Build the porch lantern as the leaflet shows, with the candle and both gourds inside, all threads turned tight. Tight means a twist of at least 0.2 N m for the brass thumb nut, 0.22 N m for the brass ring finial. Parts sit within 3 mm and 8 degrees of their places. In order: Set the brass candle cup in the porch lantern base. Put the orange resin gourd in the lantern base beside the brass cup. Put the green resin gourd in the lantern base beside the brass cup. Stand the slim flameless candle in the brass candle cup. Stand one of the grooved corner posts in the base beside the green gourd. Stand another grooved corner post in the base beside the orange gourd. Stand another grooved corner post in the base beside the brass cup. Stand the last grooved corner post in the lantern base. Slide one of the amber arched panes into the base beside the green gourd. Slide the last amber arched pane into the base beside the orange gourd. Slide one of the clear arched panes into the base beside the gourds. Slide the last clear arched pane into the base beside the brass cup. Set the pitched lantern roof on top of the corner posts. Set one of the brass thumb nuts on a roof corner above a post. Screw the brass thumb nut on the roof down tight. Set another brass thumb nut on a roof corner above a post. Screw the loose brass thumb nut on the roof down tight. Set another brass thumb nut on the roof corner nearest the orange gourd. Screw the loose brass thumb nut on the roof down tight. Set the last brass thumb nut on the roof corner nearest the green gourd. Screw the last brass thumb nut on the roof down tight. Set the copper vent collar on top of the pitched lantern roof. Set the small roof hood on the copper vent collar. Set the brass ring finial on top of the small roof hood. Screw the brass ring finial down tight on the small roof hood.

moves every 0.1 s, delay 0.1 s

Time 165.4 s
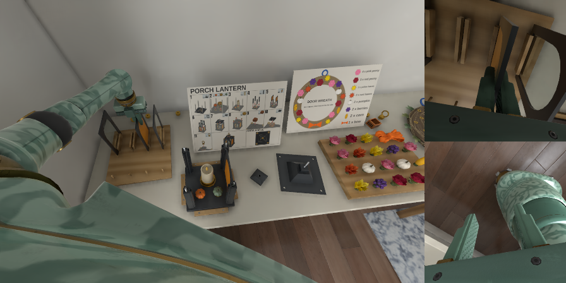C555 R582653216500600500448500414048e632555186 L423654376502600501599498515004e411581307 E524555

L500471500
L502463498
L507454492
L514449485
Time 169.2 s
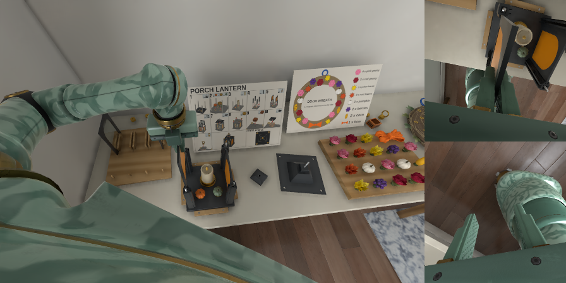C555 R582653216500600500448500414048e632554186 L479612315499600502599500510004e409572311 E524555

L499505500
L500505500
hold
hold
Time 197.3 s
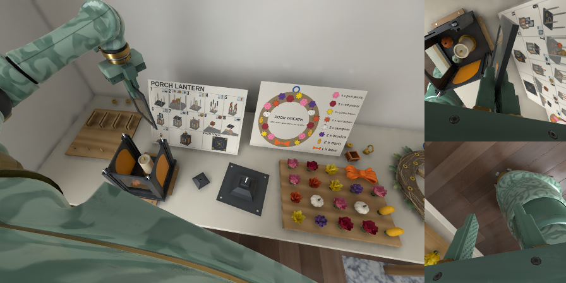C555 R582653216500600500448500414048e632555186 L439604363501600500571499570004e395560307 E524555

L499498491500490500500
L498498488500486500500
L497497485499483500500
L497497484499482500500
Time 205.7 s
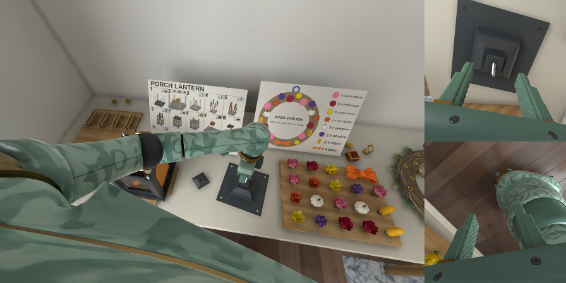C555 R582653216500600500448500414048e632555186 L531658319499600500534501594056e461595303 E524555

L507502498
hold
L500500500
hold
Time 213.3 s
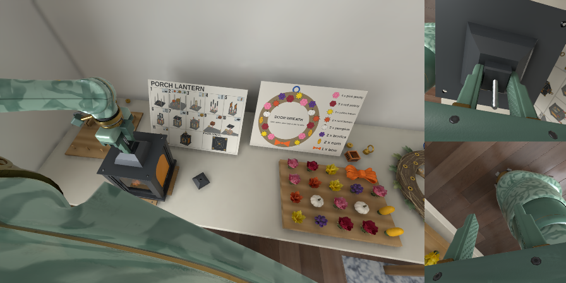C555 R582653216500600500448500414048e632554186 L434629328501600500515500599032e379544291 E524555

L500504500
L500505500
L500505499
L500504499
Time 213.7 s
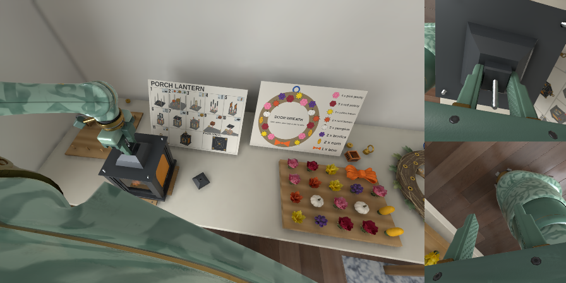C555 R582653216500600500448500414048e632554186 L434631328501600500515500599032e380546291 E524555

L500503499
hold
hold
L500499500
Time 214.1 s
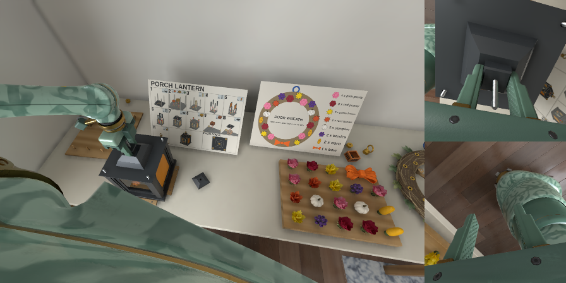C555 R582653216500600500448500414048e632555186 L434632329500600500515500599032e380547292 E524555

hold
L500499500500500500500
hold
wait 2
R504498505 L501500499500500499514
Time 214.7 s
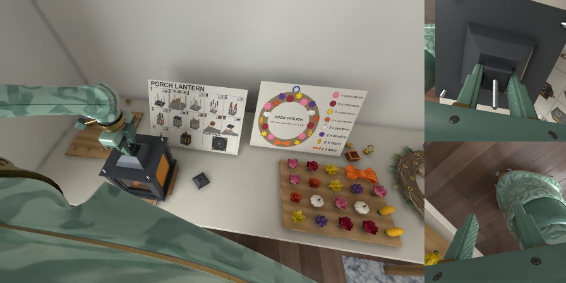C555 R582653216500600500448500414048e632555186 L434632328500600500515500599032e380547291 E524555

R510496511 L501499499
R518494520 L500492500
R524492527 L500484501500500500500
R531490535 L500471500
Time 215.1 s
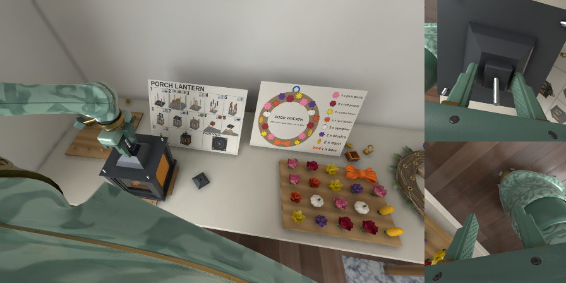C555 R588651222500600500448500414048e632553186 L434630328501600500515500599046e380546291 E524555

R534488538 L500463500
R535488539 L499465502500499500500
R535488540 L498473505500497500500
R532489537 L495485510499492500500
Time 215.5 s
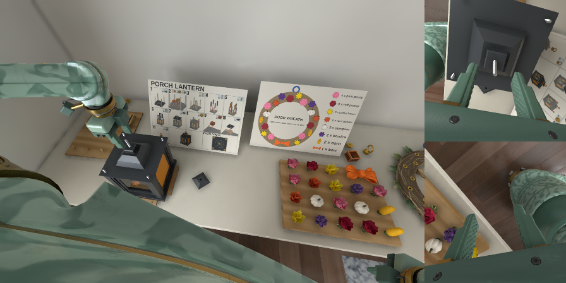C555 R602647238500600500448500414048e633549188 L434617329501600501514499599046e378538290 E524555

R528490533 L492493515499488500500
R521493524 L489499519500484500500
R514495515 L487501521500482500500
R507497507 L486504523500481500500
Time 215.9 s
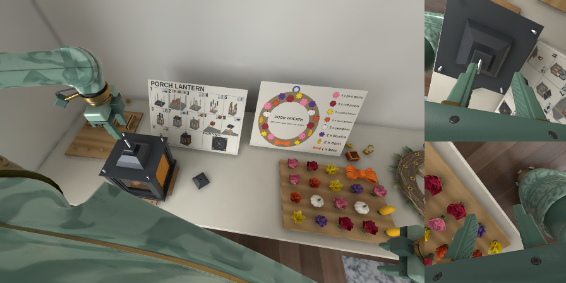C555 R612643250500600500448500414048e634548193 L430614335501600500495500600046e378537289 E524555

L487507524500481500500
L487511524500480500500
L486515523500480501503
L487517523500481501500
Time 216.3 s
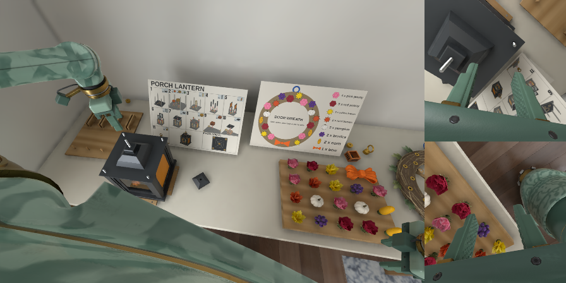C555 R614643251500600500448500414048e635548194 L425618345501600500467501594046e379542292 E524555

L487518523501481500500
L487519524501480500500
L486520524500480501500
L487521523500481501500
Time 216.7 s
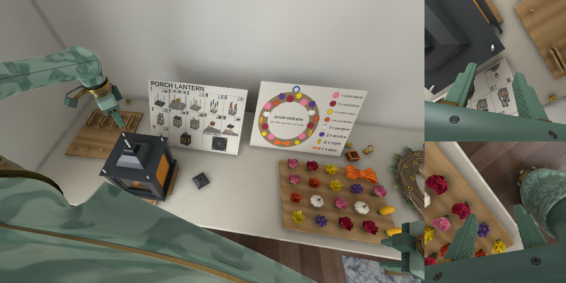C555 R613643251500600500448500414048e635548194 L419625355501600500442501581049e383550295 E524555

R500500500500500501500 L487525523501481501500
L487532523501481501500
L487540523501481500500
L488549521501483500500
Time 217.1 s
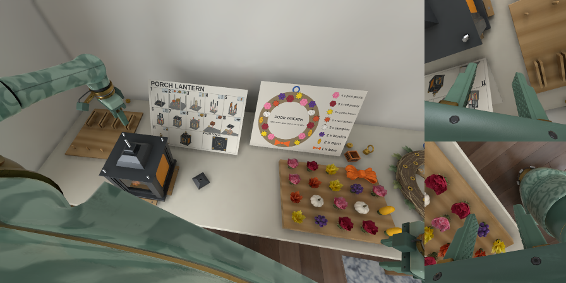C555 R613643251500600500448500414048e635548194 L414637365501600500422501562049e389561299 E524555

L489553519501485501500
L491551515501487501500
L493546513501489501500
L495534509502493501500
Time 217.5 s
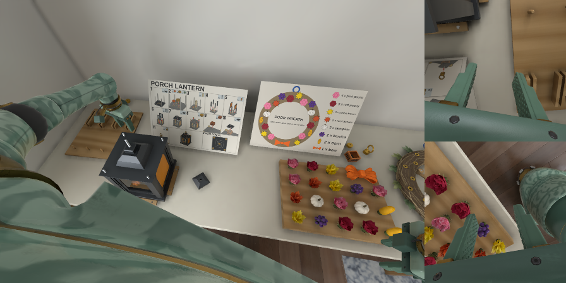C555 R613643251500600500448500414048e635548194 L410658372502600499410502544049e403574305 E524555

L497522506502496501500
L497510503501498501500
hold
L499500501
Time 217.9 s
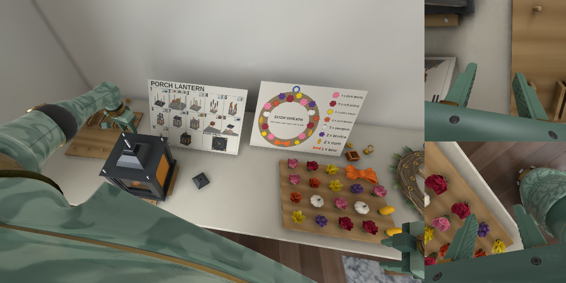C555 R613643251500600500448500414048e634548194 L409667374501600500408501539049e414579310 E524555

hold
hold
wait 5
B500501499
B498503498
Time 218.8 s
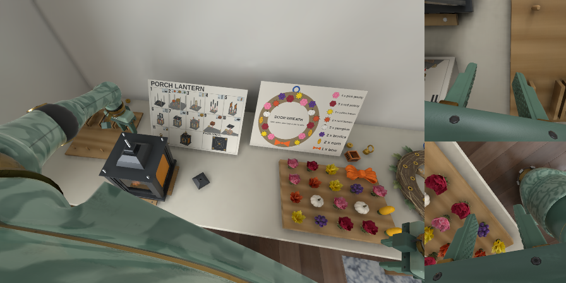C555 R613643251500600500448500414048e635548194 L408667375501600500408500539049e415579310 E524555

B496507495
B495511493
B493515490
B491519488
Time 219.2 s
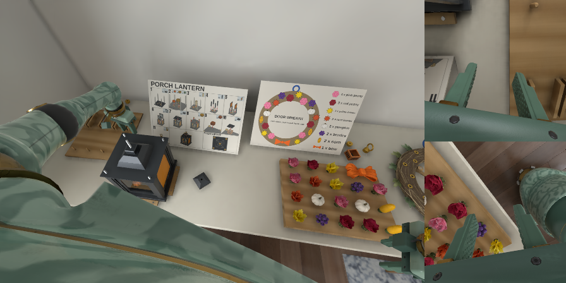C555 R613643251499600500448500414048e634548194 L408666375501600500408500539049e414579310 E524555

L499500500 B490523485
B489526483
B487529480
B485532479
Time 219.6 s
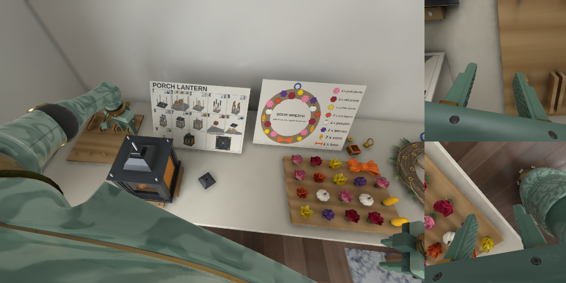C555 R613643251499600500448500414048e634548194 L408667375501600500408500539049e415579310 E524555

B484536477
B483538475
B482540473
B482542473
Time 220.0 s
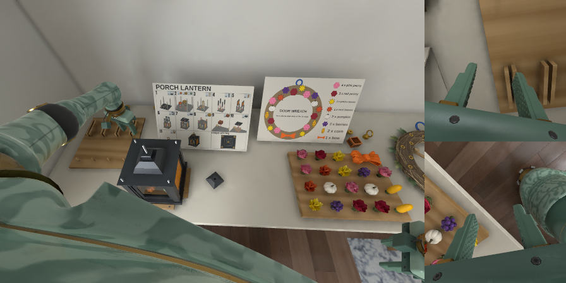C555 R613643251499600500448500414048e632548193 L408666375501600500408500539049e413579311 E524555

B481543472
B480544471
B480546470
B480546470
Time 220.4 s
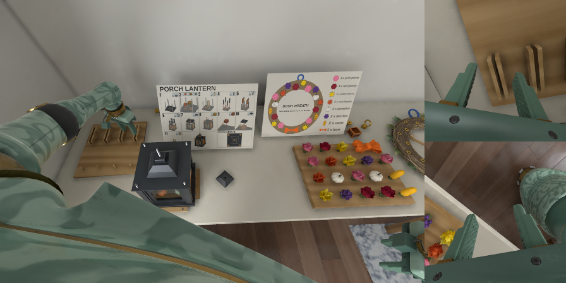C555 R613643251500600500448500414048e634548194 L408667375501600500408500539049e415579310 E524555

B479547469
B479547469
B480546470
B480545471
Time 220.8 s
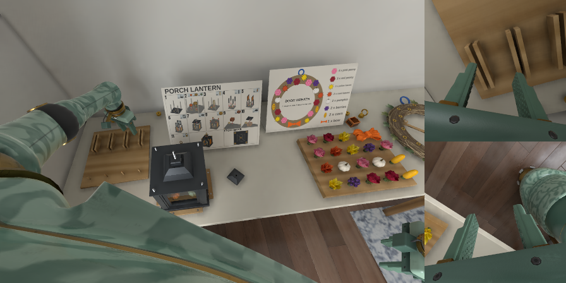C555 R613643251500600500448500414048e634548194 L408667375501600500408500539049e415579310 E524555

B481544471
B482542472
B482540473
B483538475
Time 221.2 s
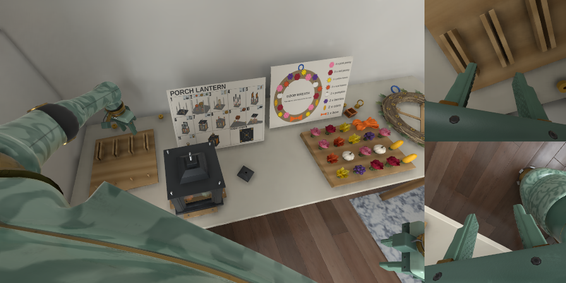C555 R614643251500600500448500414048e635548194 L408667375501600500408501539049e415579310 E524555

B484535477
B485533478
B486530480
B488527483
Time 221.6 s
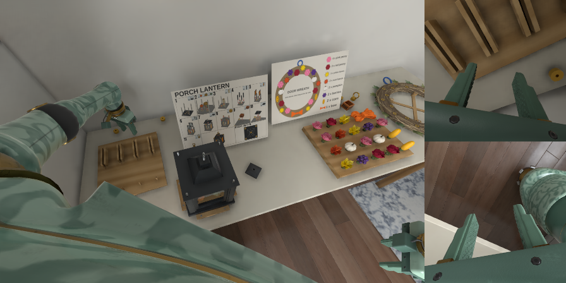C555 R613643251500600500448500414048e635548194 L408667375501600500408501539049e415579310 E524555

B489524485
B491520487
B493516489
B495512492
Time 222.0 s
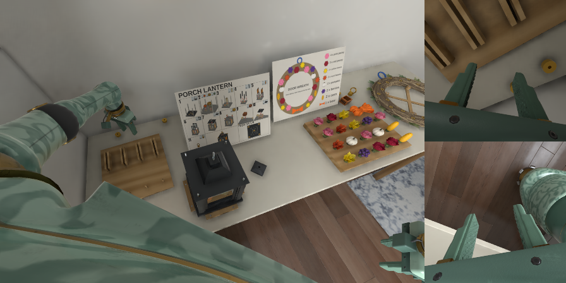C555 R614643251500600500448500414048e635548194 L408667375501600500408501539049e415579310 E524555

B496508494
B498504497
hold
hold
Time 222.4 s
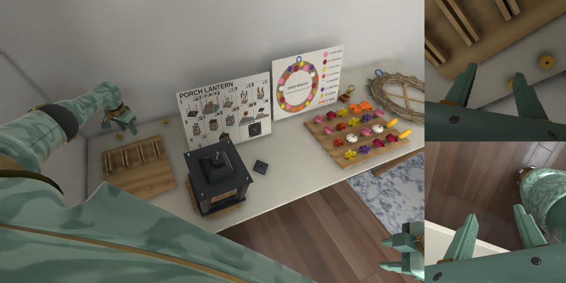C555 R614643251500600500448500414048e635548194 L408667375501600500408501539049e415579310 E524555

hold
hold
hold
hold
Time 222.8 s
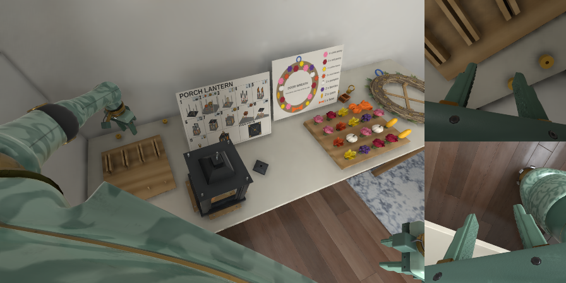C555 R613643251500600500448500414048e634548194 L408667375501600500408500539049e415579310 E524555

R500499500 L500499500
Re500503498 Le492503497
Re500505496 L500499500e488506496
Re500507495 Le486507496
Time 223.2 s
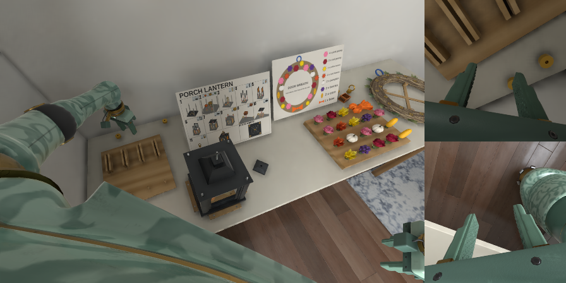C555 R613641251500600500448500414048e634547193 L408665375500600500408500539049e414578310 E524555

Re500507495 Le487506496
Re500509494 Le486508496
Re500511493 Le485509496
R500499500e500512493 L500499500e485509497
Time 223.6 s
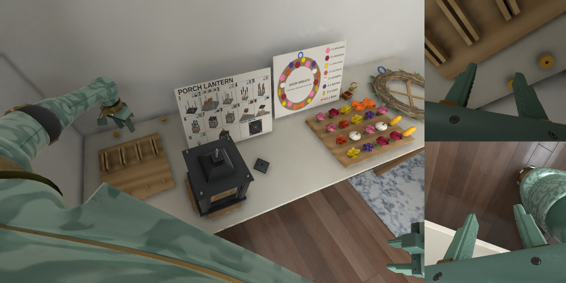C555 R613636250500600500448500414048e634545190 L408660374500600500408500539049e407576307 E524555

Re500513493 Le485509497
Re500514493 L500499500e486509498
Re500516492 L500499500e487510498
Re499516493 Le488510498
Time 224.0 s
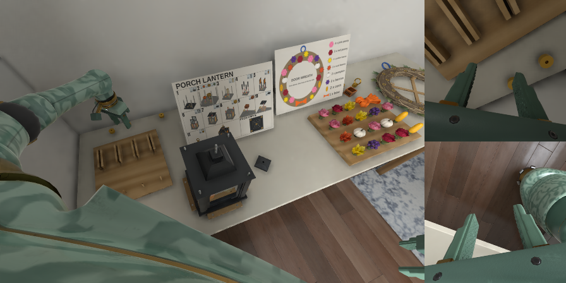C555 R612627248500600500448500414048e633542186 L407651372500600501408500539049e400572304 E524555

R499500499e499516493 Le488509499
Re499516494 Le489509499
Re499517494 Le490509499
Re499517495 Le491508500
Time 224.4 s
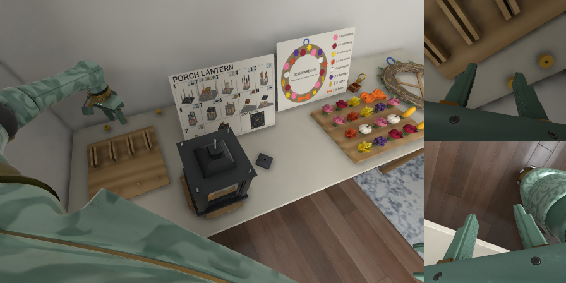C555 R611618246500600500448500414048e632540180 L406642370500600501408500539049e394566301 E524555

Re499517495 Le492508500
Re499517496 Le492508500
Re499518496 Le493508500
R500500500e499518496 Le493508500
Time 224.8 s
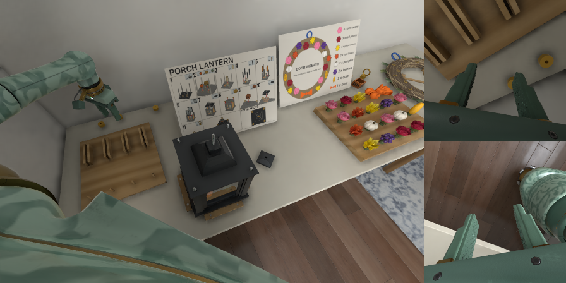C555 R610611244500600500448500414048e631540176 L405634368500600501408500539049e389562299 E524555

Re499518497 L500500500e494508501
R500501499e499517498 Le495507501
Re500514499 L500500500e496506501
Re500511499 Le497505501
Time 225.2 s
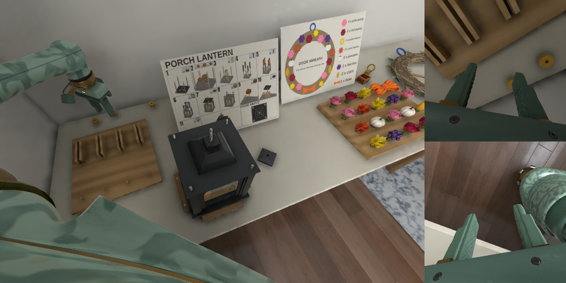C555 R609602241500600500448500414048e629538172 L404626365500600501408500539049e385556296 E524555

L500500500
R499501500e500506500 Le499503501
hold
hold
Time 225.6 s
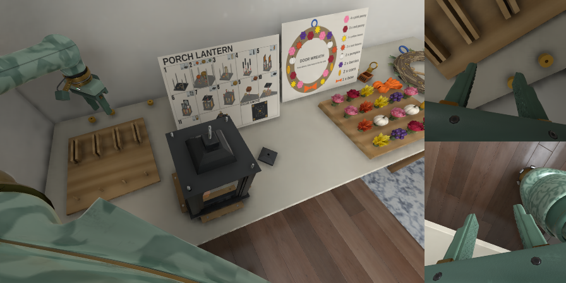C555 R608598240500600500448500414048e628538170 L403622364500600501408500539049e384554295 E524555

hold
hold
L499503503501498500500
L497506507502495500500
L495509513503490500500
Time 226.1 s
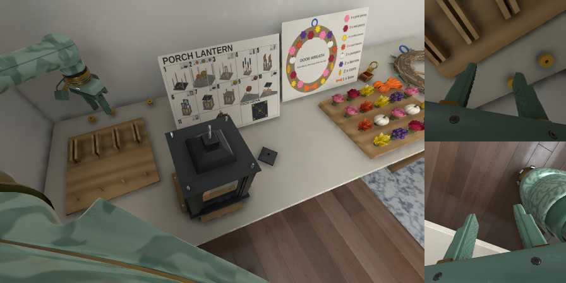C555 R608598240500600500448500414048e628538170 L403621363500600501408500539049e384554295 E524555

L492511518505486499500
L491514523507484499500
L490515525507483499500
L490515524507483499500
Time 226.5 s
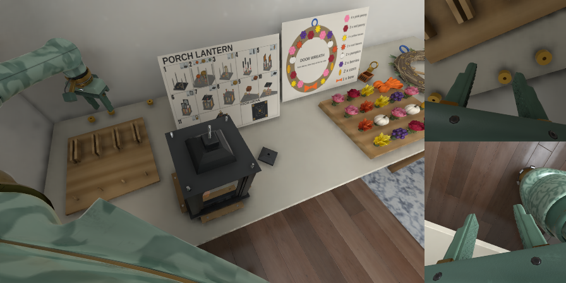C555 R608598240500600500448500414048e628538170 L400626371501600507402499521049e387558297 E524555

L491513521507485499500
L493510516505489500500
L496506511504492500500
L498503505
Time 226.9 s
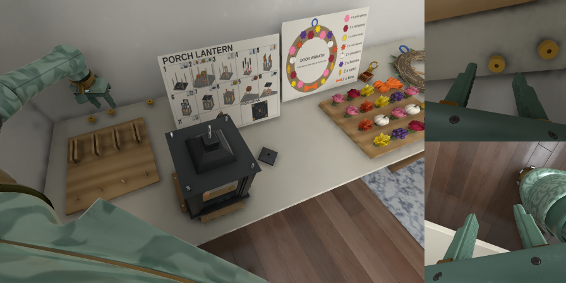C555 R608598239500600500448500414048e628538170 L397631379501599515400500502049e392563300 E524555

hold
hold
L499504500
L499510500500499500500
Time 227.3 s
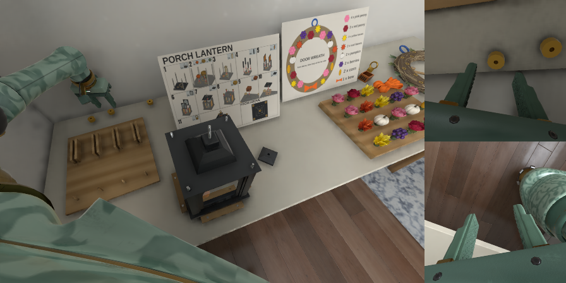C555 R608598240500600500448500414048e628538170 L396633381500598517400500497049e392564301 E524555

L500517500500498500500
L500521500500498500500
L500520500
L500514500500499501500
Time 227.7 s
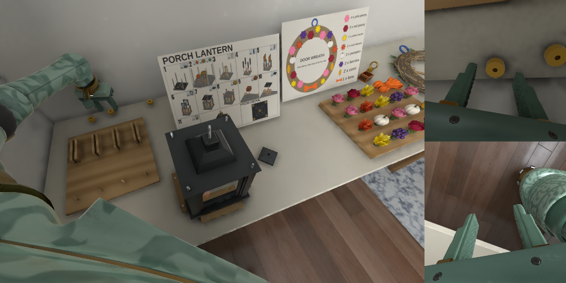C555 R608598240500600500448500414048e628538170 L396638381500598517400501495049e395567301 E524555

L500507500
hold
hold
L499499500500500500463
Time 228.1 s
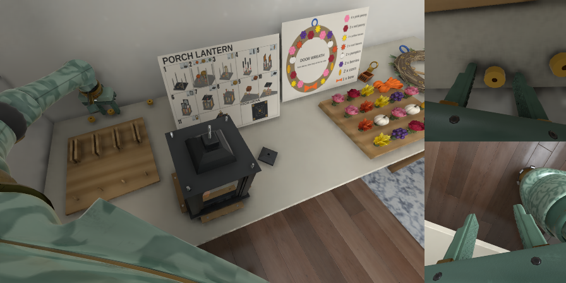C555 R608598240500600500448500414048e628538170 L396643381499599517400500494049e397569302 E524555

hold
hold
hold
hold
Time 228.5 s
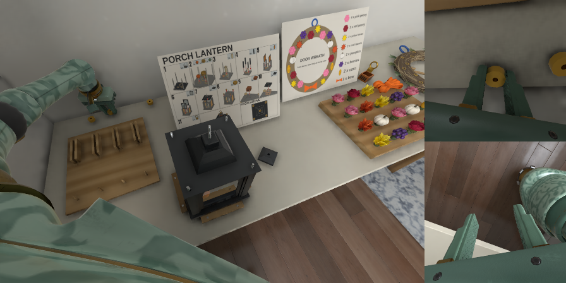C555 R608598240500600500448500414048e628538170 L396643381499599517400500494023e397569302 E524555

hold
L500493500
L500484500
L500469500
L500458500
L500449500
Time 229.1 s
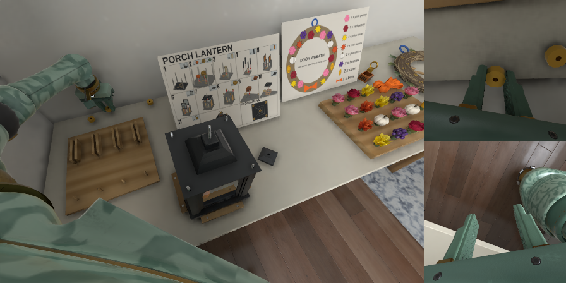C555 R608598239500600500448500414048e628538170 L396636381498598517400500493023e394566301 E524555

L501444500
L501442500500500499500
L500441500
L500441500
